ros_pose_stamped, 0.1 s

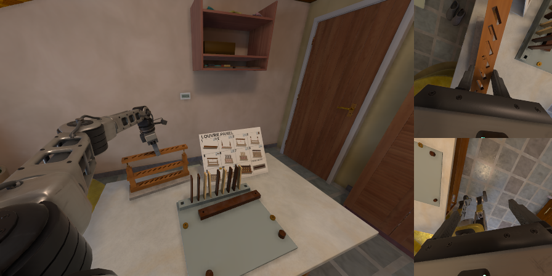R 320 -220 411, 0 0 -100, 0 -100 0, 110. L 432 650 219, 17 -8 -98, -42 -91 0, 38. Base. Head 39 25. Camera 112 58 584, 70 57 -42, 63 -78 0
right_pose: {position: {x: 0.3201, y: -0.2198, z: 0.4113}, orientation: {x: -1.000, y: 0.000, z: 0.000, w: 0.001}}
right_gripper: {position: 0.1100}
left_pose: {position: {x: 0.4319, y: 0.6500, z: 0.2193}, orientation: {x: 0.973, y: -0.212, z: 0.090, w: 0.022}}
left_gripper: {position: 0.0376}
base: {forward: 0.0000, left: 0.0000, turn_left: 0.000}
head: {pan: 0.681, tilt: 0.435}

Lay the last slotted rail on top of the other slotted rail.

right_pose: {position: {x: 0.3201, y: -0.2199, z: 0.4113}, orientation: {x: -1.000, y: 0.000, z: 0.000, w: 0.001}}
left_pose: {position: {x: 0.4320, y: 0.6499, z: 0.2008}, orientation: {x: 0.973, y: -0.212, z: 0.090, w: 0.021}}
left_gripper: {position: 0.0296}
